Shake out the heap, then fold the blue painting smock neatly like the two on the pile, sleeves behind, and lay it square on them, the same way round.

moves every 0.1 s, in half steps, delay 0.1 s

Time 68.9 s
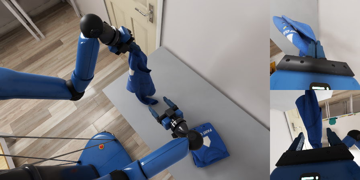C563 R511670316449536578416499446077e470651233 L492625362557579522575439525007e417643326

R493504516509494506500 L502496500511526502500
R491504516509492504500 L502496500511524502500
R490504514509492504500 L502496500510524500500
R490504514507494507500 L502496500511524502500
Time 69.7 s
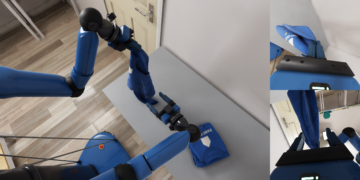C563 R507672324438520576422500437074e476647239 L493624361560579511579441484007e417641330

L500498500
hold
hold
hold
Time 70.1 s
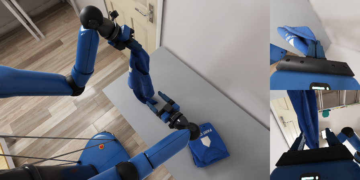C563 R506672325437517575423500436070e476647240 L494624361561579508578442477007e417641330

hold
hold
hold
hold
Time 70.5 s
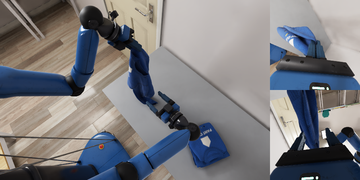C563 R506672325437517576423500436070e476647240 L494623361561579508578442477007e417641330

hold
hold
hold
hold
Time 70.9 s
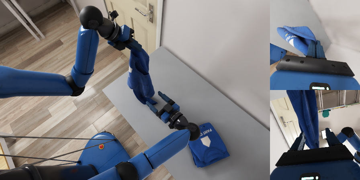C563 R506672325437517576423500436070e476647240 L494623361561579508578442477007e417641330

hold
hold
hold
hold
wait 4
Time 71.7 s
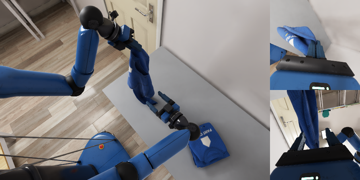C563 R506672325437517576423500436070e476647240 L494623361561579508578442477007e417641330

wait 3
R498502523500494502494
R498504547502488502488
R496504554502488502500
R493504548500488502491
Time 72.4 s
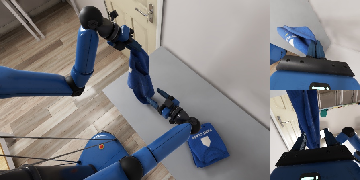C563 R506673331432516572427501431058e481643245 L494623361561579509578442477007e417641330

R487502541500488502500
R482500536502488502500
R477500531
R474498527500496500500
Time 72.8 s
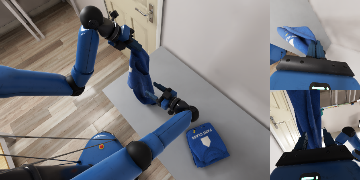C563 R503673341426513566434500425052e489633256 L494624361561579508578442477007e417641330

R472498525
R474498525500496500500
R472502523
R473500521500498500500
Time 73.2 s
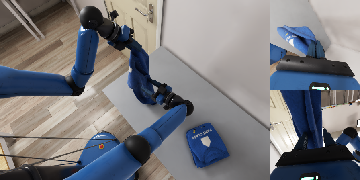C563 R497673346424513564436500424052e489630260 L494623361561579509578442477007e417641330

R481500509
hold
R498498498
hold
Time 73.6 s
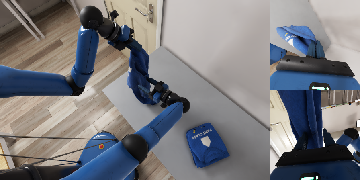C563 R494673348424513563436500423052e486631261 L494623361561579508578442477007e417641330

hold
hold
hold
hold
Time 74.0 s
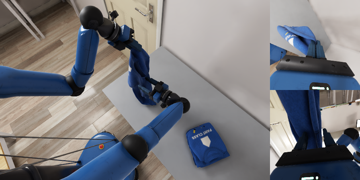C563 R494673348424513563436500423052e486631261 L494623361561579508578442477007e417641330

hold
hold
hold
hold
